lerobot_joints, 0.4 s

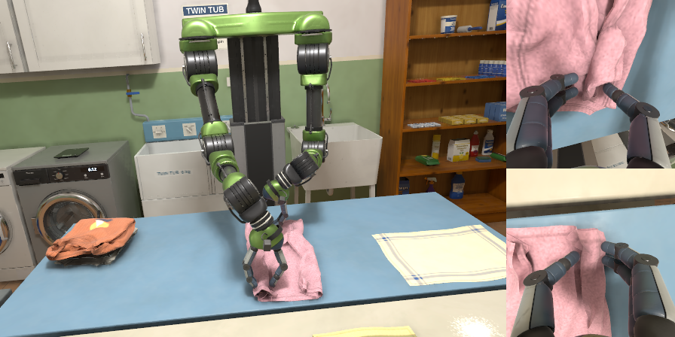R joints -10 38 52 30 -73 90, 734 -77 885, 25 -15 -96, -2 -99 15, 31, tips 0 -25 146, 12 23 147, -12 23 146. L joints -19 -6 109 53 -82 112, 406 -23 892, 0 -28 -96, 1 -96 28, 35, tips 0 26 145, 12 -26 146, -12 -26 146. Torso joints 678. Base. Camera 1541 -138 1458, -95 6 -31, 8 99 -6
{"right_j1.pos": -10.2, "right_j2.pos": 38.1, "right_j3.pos": 52.1, "right_j4.pos": 30.0, "right_j5.pos": -73.0, "right_j6.pos": 90.5, "right_grip.pos": 24, "right_thumb_x.pos": 0.0, "right_thumb_y.pos": -24.7, "right_thumb_z.pos": 145.5, "right_index_x.pos": 11.5, "right_index_y.pos": 23.2, "right_index_z.pos": 146.7, "right_middle_x.pos": -11.5, "right_middle_y.pos": 23.3, "right_middle_z.pos": 146.4, "left_j1.pos": -19.2, "left_j2.pos": -5.7, "left_j3.pos": 109.4, "left_j4.pos": 52.5, "left_j5.pos": -81.8, "left_j6.pos": 112.3, "left_grip.pos": 28, "left_thumb_x.pos": 0.0, "left_thumb_y.pos": 26.4, "left_thumb_z.pos": 145.2, "left_index_x.pos": 11.5, "left_index_y.pos": -25.9, "left_index_z.pos": 146.4, "left_middle_x.pos": -11.5, "left_middle_y.pos": -25.6, "left_middle_z.pos": 146.4, "t1.pos": 677.6, "forward.pos": 0.0, "left.pos": 0.0, "turn_left.pos": 0.0}

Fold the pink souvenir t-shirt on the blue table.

{"right_j1.pos": -8.9, "right_j2.pos": 37.8, "right_j3.pos": 51.3, "right_j4.pos": 39.1, "right_j5.pos": -72.8, "right_j6.pos": 86.8, "right_grip.pos": 24, "right_thumb_x.pos": 0.0, "right_thumb_y.pos": -24.4, "right_thumb_z.pos": 145.5, "right_index_x.pos": 11.5, "right_index_y.pos": 23.0, "right_index_z.pos": 146.7, "right_middle_x.pos": -11.5, "right_middle_y.pos": 22.9, "right_middle_z.pos": 146.3, "left_j1.pos": -21.4, "left_j2.pos": -3.2, "left_j3.pos": 111.4, "left_j4.pos": 41.1, "left_j5.pos": -88.5, "left_j6.pos": 118.1, "left_grip.pos": 28, "left_thumb_x.pos": 0.0, "left_thumb_y.pos": 26.7, "left_thumb_z.pos": 144.9, "left_index_x.pos": 11.5, "left_index_y.pos": -26.1, "left_index_z.pos": 146.3, "left_middle_x.pos": -11.5, "left_middle_y.pos": -25.5, "left_middle_z.pos": 146.5, "t1.pos": 677.6, "forward.pos": -0.1, "left.pos": 0.0, "turn_left.pos": 0.0}
